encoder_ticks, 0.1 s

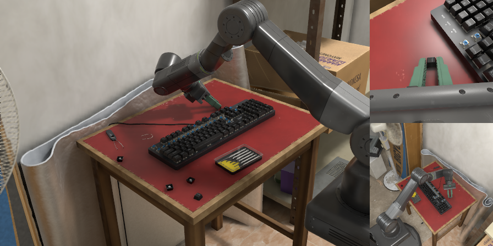R joints -9 66 56 -33 90 -41, 655 -87 17, -35 -60 -72, -86 51 0, 18. Torso joints 323. Base. Camera -246 918 710, 63 -60 -49, -71 -71 -5
1950,2803,2680,1675,3067,1579,18,323,0,0,2048

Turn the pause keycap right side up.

1949,2804,2680,1675,3067,1579,33,323,0,0,2048
